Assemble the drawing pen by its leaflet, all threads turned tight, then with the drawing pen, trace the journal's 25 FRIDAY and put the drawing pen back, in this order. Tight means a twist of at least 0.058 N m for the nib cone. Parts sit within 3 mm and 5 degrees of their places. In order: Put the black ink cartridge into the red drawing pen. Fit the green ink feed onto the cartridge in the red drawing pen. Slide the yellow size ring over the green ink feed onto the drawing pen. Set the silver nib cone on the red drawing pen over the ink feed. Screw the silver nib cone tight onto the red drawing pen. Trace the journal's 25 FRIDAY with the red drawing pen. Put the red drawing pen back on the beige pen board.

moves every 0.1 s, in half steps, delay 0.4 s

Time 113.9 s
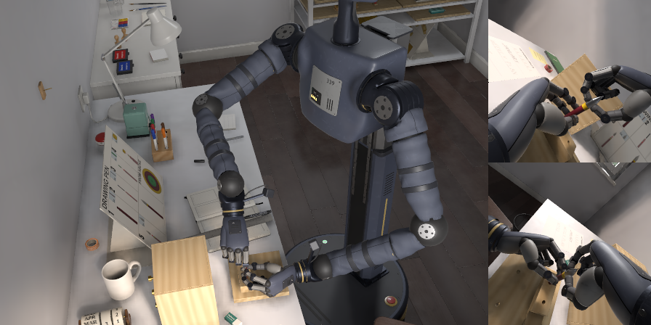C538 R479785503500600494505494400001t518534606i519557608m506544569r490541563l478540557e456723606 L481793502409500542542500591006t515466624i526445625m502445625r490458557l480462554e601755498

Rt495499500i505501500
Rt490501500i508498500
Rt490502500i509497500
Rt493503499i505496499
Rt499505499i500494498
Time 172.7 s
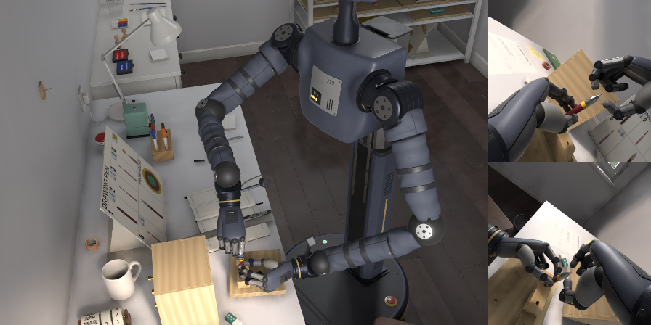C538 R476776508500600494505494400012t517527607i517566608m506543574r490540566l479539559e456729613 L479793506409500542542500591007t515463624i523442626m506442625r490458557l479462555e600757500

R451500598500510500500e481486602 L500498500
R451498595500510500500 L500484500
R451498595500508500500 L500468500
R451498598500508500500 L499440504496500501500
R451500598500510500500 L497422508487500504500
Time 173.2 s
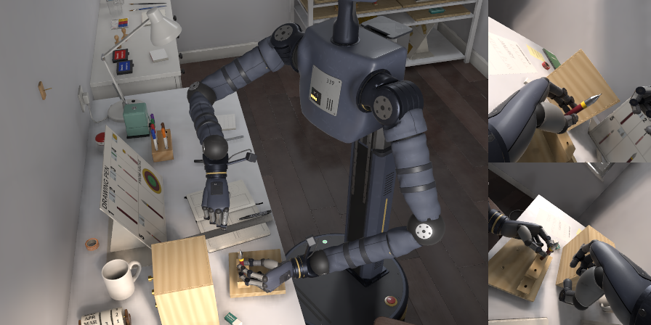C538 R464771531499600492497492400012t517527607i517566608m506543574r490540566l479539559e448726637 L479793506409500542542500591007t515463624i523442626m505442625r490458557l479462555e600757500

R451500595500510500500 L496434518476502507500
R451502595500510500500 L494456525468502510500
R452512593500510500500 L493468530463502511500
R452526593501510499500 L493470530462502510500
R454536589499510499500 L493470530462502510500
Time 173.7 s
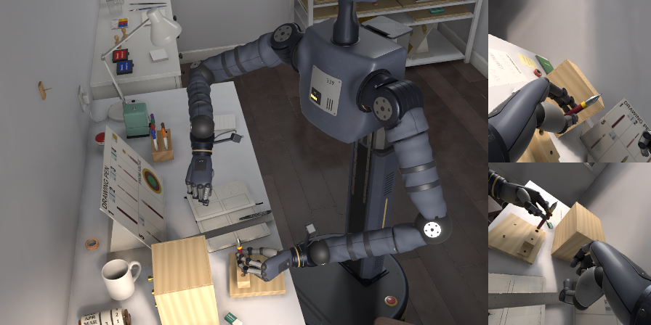C538 R451770557498600492488492401012t517527607i517566608m506543574r490540566l479539559e450721664 L478779508410502543543509590007t515463624i523442626m505442624r490458557l479462555e604755499

R455542588499510499500 L493470533463502511500e489502497
R455546588500510500500 L492476534462500510500e486502497
R455546588500510500500 L490482533462500507500e486504500
R455546588499510501500 L487488533462502507500e487506504
R455546588499510501500 L489492534460502506500e486508506
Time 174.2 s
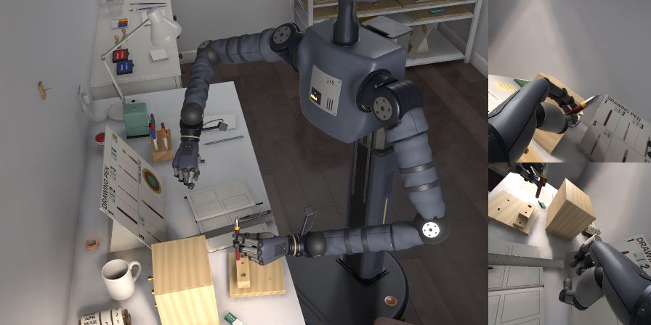C538 R439777581498600491479491403012t517527607i517566608m506543574r490540566l479539559e457715686 L477771516410508542541543580007t515463624i523442626m505442624r490458557l479462555e603756500

R455546588500512500500 L489492534460500506500e486506506
R455542585500512500500 L487490535462500504500e486506503
R462538575500508500500 L486492534462500504500e486506503
R470530558500506500500 L487492533462502504500e487506504
R483516531500504500500 L489492534460502506500e486506506
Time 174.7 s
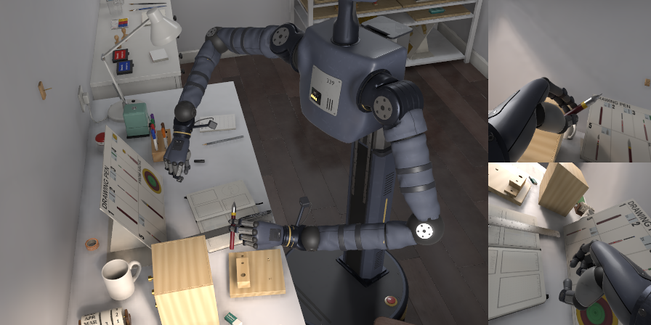C538 R427789604497599490470490405012t517527607i517566608m506543574r490540566l479539559e464709697 L474768525409517538538571559007t515463624i523442626m505442624r490458557l479462555e599758501

L489492534460500506500e484506504
R500500500 L489494534462500504500
L487492535462502504500
L487492535463502506500
L487492535462500504500
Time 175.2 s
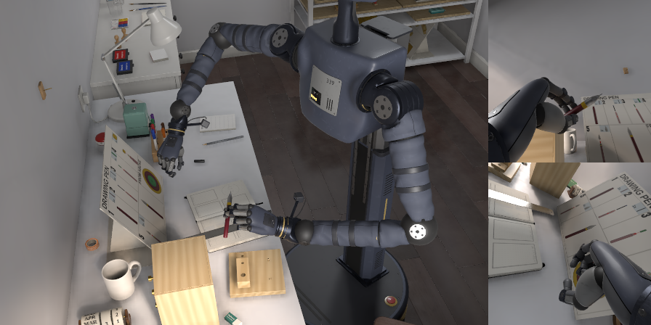C538 R420796617496599490465490407012t517527607i517566608m506543574r490540566l479539559e466708699 L470766533408525531534589529007t515463624i523442626m505442624r490458557l479462555e595760502

R500500500 L485494535460502503500
L482498535462504502500
L475504534463506497500
L469510534463508492500
L465512533463510489500
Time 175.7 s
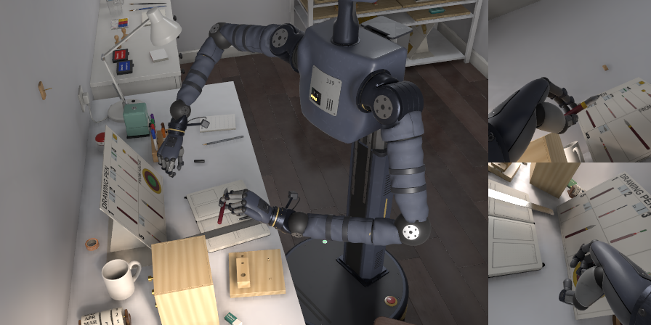C538 R420796617496599490465490407012t517527607i517566608m506543574r490540566l479539559e466708699 L466765543407531521531595496007t515463624i523442626m505442624r490458557l479462555e592761504

L466514534463510489500
L465512535463510489500
L465512535463510489500
L465512535463510489500
L465512535465510487500
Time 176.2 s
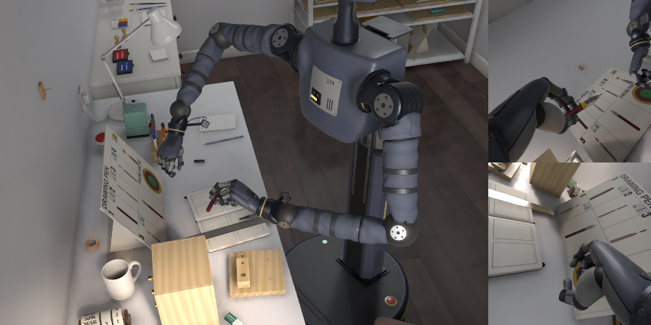C538 R420796617496599490465490407012t517527607i517566608m506543574r490540566l479539559e466708699 L458768552411543515535585462007t515463624i523442626m505442624r490458557l479462555e582761504

L466512537465510487500
L465512535465510490500
L465512535465510490500
L465512535463510489500
L466512537463510489500
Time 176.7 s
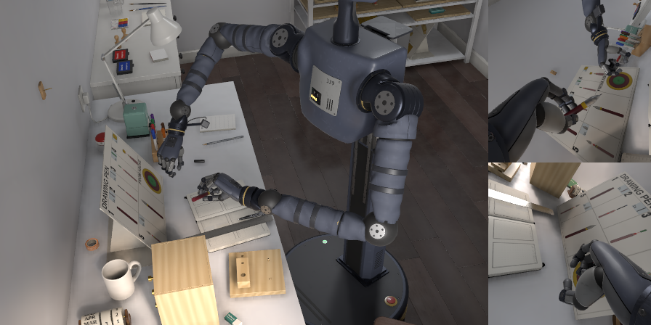C538 R420796617496599490465490407012t517527607i517566608m506543574r490540566l479539559e466708699 L449772561417556506538564433007t515463624i523442626m505442624r490458557l479462555e568760505

L466514537463510489500e434480521
L462522535467514487500
L459532533470518485500
L456542527473522482500
L456548527477524480500
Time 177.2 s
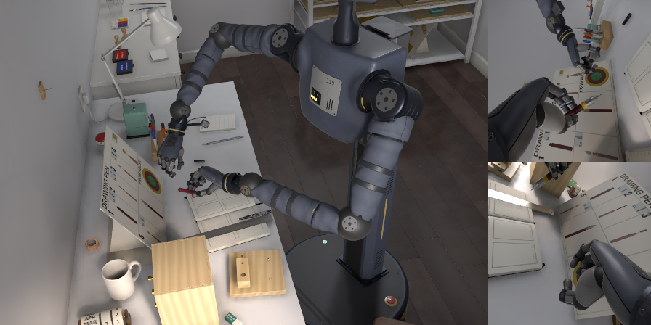C538 R420796617496599490465490407012t517527607i517566608m506543574r490540566l479539559e466708699 L440776570423563493536533413007t515463624i523442626m505442624r490458557l479462555e551755508

L456552524480524480500
L459554521482522482500e422436544
L475550511487514490500e456472544
L493542507496506496500e486502531
L500524500
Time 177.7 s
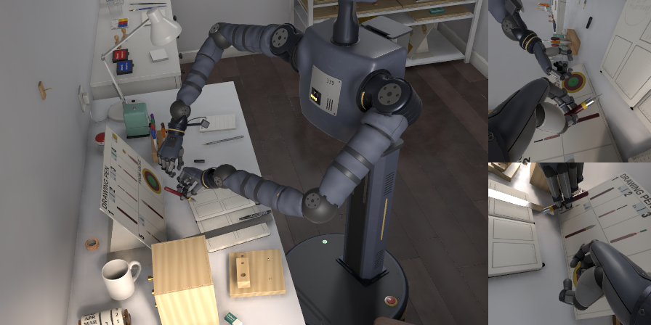C538 R420796617496599490465490407012t517527607i517566608m506543574r490540566l479539559e466708699 L429788578432573491520507402007t515463624i523442626m505442624r490458557l479462555e526737512

hold
hold
L501500501
L503500500
L508502497
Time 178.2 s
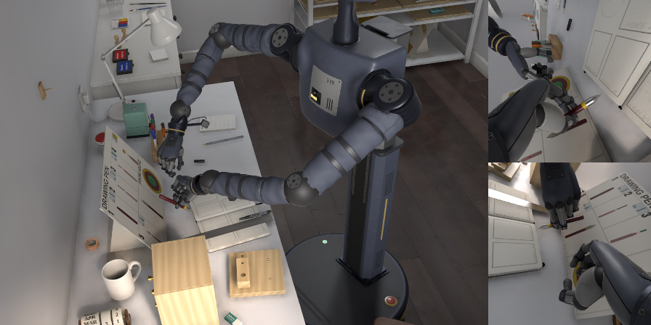C538 R420796617496599490465490407012t517527607i517566608m506543574r490540566l479539559e466707699 L425797579435575491514500401007t515463624i523442626m505442624r490458557l479462555e521734519

L511504494
L516506493
L517506491
L517508491
L513506493
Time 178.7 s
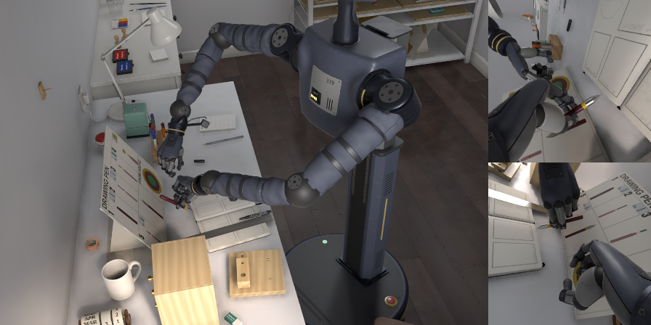C538 R420796617496599490465490407012t517527607i517566608m506543574r490540566l479539559e466708699 L427797579435575491514500401007t515463624i523442626m505442624r490458557l479462555e522735517

L508504494
L504502496
hold
hold
hold
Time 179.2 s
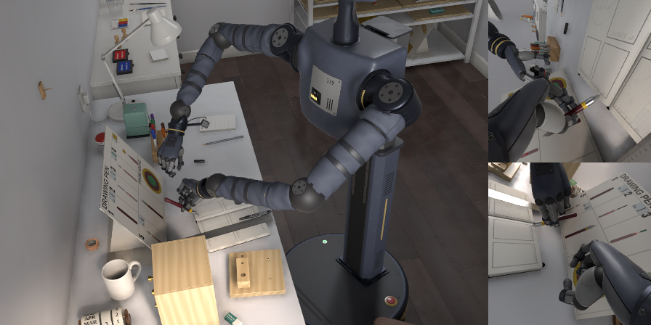C538 R420796617496599490465490407012t517527607i517566608m506543574r490540566l479539559e466708699 L430799577435575491514500401007t515463624i523442626m505442624r490458557l479462555e524736514

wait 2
L499502499
L496504499
hold
L499502501
hold
L501500501
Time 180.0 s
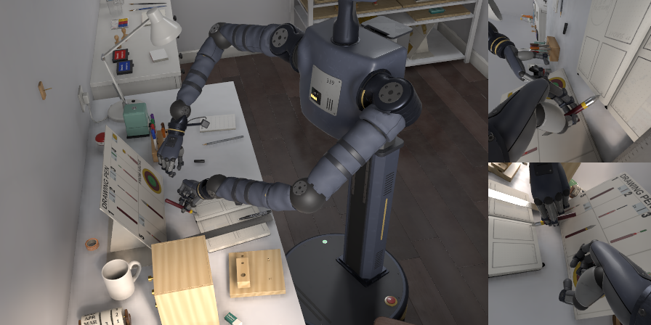C538 R420796617496599490465490407012t517527607i517566608m506543574r490540566l479539559e466707699 L430799577435575491514500401007t515463624i523442626m505442624r490458557l479462555e524736514

hold
L501500501
L503500500
hold
L504500499
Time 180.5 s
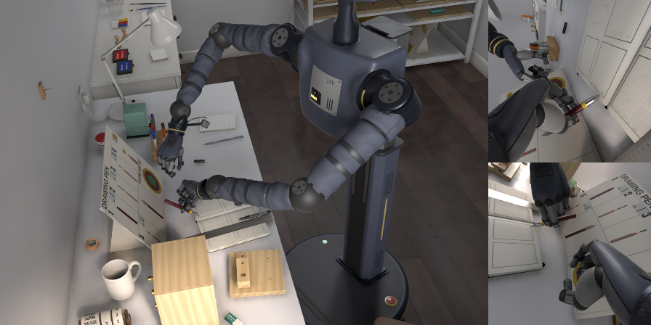C538 R420796617496599490465490407012t517527607i517566608m506543574r490540566l479539559e466707699 L430800577435575491514500401007t515463624i523442626m505442624r490458557l479462555e524736515

L504500499
hold
hold
hold
L500498503
